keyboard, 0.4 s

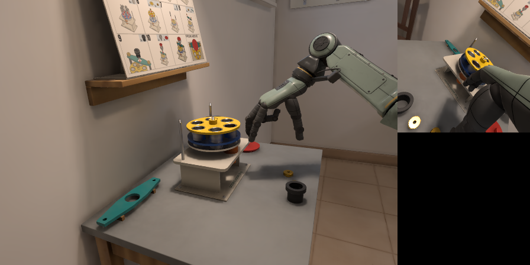R 206 263 706, -2 100 0, -100 -2 7, 115, tips 21 -12 148, 30 125 149, 8 121 150, -13 48 79. Camera 397, -2 32 95, 100 6 0

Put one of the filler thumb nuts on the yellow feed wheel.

> d7 f6 x10 thumb 0 10 1 index 0 -8 1 middle 0 -5 0
